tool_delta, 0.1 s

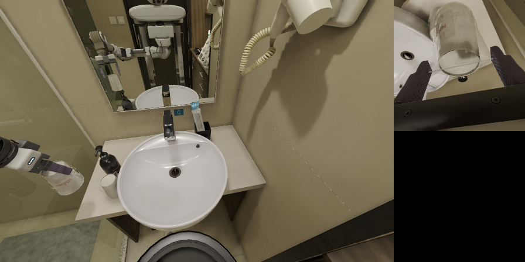R -435 376 250, 5 94 34, -99 0 16, 85. Base. Camera 650, 0 67 74, 100 0 0

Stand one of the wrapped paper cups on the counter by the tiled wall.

R472509451501500503498 B500500500
